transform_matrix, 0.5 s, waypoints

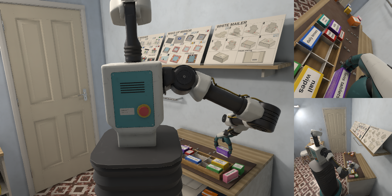R 365 -459 125, 10 -7 -99, 81 58 4, 75, tips 15 3 125, 24 93 125, 7 92 126, -10 41 58, -22 40 53. Base. Camera -788 -91 699, 98 6 -21, 4 -100 -6
matrix: -0.576 0.812 0.097 0.365 0.810 0.582 -0.071 -0.459 -0.114 0.037 -0.993 0.125; gripper: 0.075; thumb: 0.015 0.003 0.125; index: 0.024 0.093 0.125; middle: 0.007 0.092 0.126; ring: -0.010 0.041 0.058; little: -0.022 0.040 0.053
base: 0.000 0.000 0.000

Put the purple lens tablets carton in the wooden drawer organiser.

matrix: -0.682 0.723 0.112 0.355 0.722 0.689 -0.057 -0.458 -0.118 0.042 -0.992 0.112; gripper: 0.060; thumb: 0.015 0.009 0.125; index: 0.024 0.090 0.126; middle: 0.006 0.089 0.126; little: -0.021 0.041 0.054
